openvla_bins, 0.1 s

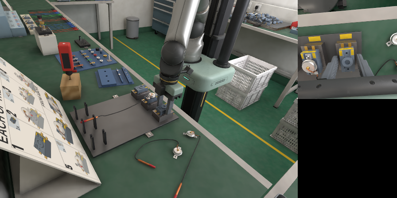R 59 32 718, -8 80 59, 58 52 -62, 42. Base. Camera 503, 8 -80 -60

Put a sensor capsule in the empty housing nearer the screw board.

129 122 123 128 128 128 98 128 128 128
